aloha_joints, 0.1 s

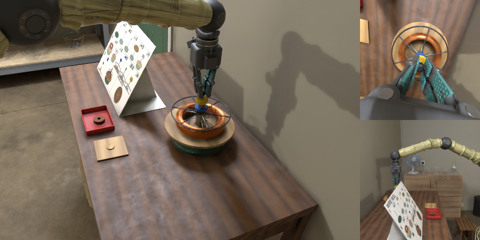R joints 118 8 7 45 -10 -73 119, 1016 -309 202, 1 0 -100, 87 -50 1, 14. Torso joints 582. Camera 360 -819 697, 59 54 -60, 70 -72 4
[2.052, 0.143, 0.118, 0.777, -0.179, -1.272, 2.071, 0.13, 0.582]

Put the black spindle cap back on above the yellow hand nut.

[2.048, 0.143, 0.118, 0.780, -0.178, -1.267, 2.071, 0.07, 0.582]
